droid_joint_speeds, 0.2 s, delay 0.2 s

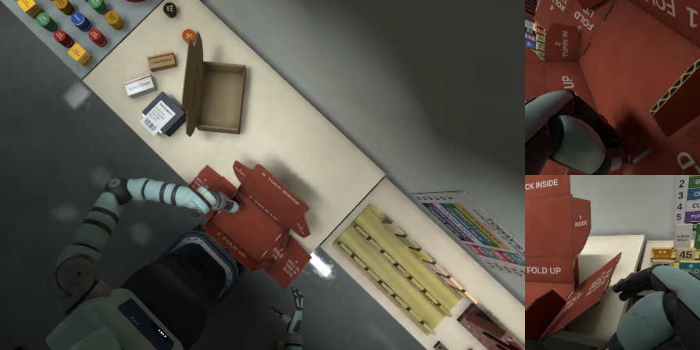R joints -7 32 18 122 98 -75 43, 391 -277 877, 6 78 -62, 100 -6 1, 81, tips 13 -11 103, 18 89 104, 3 89 105. L joints 48 38 -45 101 76 -82 0, 505 96 818, 21 23 -95, -27 95 17, 0, tips 12 -30 104, 17 -40 105, 4 -42 105. Torso joints 229. Base. Camera 589 11 2084, 5 6 -100, 70 -71 0

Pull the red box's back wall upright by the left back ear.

[0.01, -0.33, -0.33, 0.21, -0.61, 0.10, 0.12, 0.00, 0.000, 0.000, 0.000, 0.000, 0.000, 0.000, 0.000, 0.000, 0.000, 0.00, 0.00, 0.00, 0.01, 0.00, 0.00, 0.01, 0.99, 0.000, 0.000, 0.000, 0.000, 0.000, 0.000, 0.000, 0.000, 0.000, 0.001, 0.000, 0.000, 0.00]
